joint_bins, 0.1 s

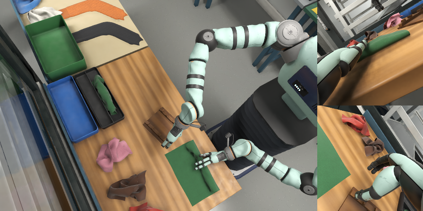R joints 74 48 -82 87 66 -55 71, 585 -141 903, 0 0 -100, 97 26 0, 55, tips 12 6 105, 18 73 106, 4 73 105. L joints 30 19 -68 87 -19 -67 125, 461 -12 769, 45 -29 -84, -89 -10 -44, 25, tips 47 -87 62, 22 -121 81, 4 -130 85. Torso joints 292. Base. Camera 854 40 1938, -27 -31 -91, -86 49 8

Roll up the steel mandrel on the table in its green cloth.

128 128 128 128 128 128 128 174 128 128 128 128 128 128 128 128 128 130 127 129 125 128 130 128 71 128 128 128 128 128 128 128 128 128 128 128 128 128
